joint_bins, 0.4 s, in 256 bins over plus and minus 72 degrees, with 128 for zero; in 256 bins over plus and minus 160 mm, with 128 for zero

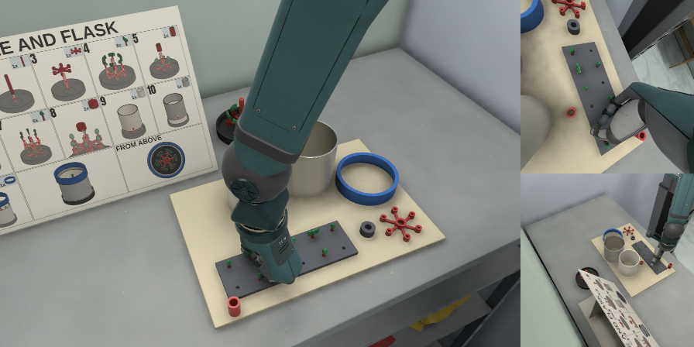R joints -40 61 102 20 -160, 439 283 21, 53 18 -83, -77 -29 -56, 0, tips 21 24 125, 20 39 114, 6 40 63. Torso joints 817. Base. Camera 131 447 573, 61 -34 -72, -50 -87 -1

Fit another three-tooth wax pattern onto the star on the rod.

128 124 130 130 128 0 128 128 128 128 128 128 128 128 128 128 128 128 128
